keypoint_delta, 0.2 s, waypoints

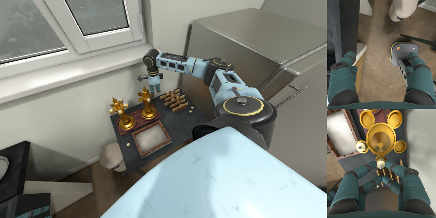R -55 511 503, 0 100 0, -24 0 97, 14, tips 19 -16 131, 19 14 131, -19 7 128, -19 -6 128. L -482 555 -131, 0 100 0, 73 0 68, 112, tips 19 66 131, 19 -66 131, -19 -66 131, -19 66 131. Base. Head -43 55. Camera 765, 0 82 57, 100 0 0

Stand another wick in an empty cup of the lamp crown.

R499502500497500514504500486t500509497i500487495m500496498r500503499 L500500500 B500500500
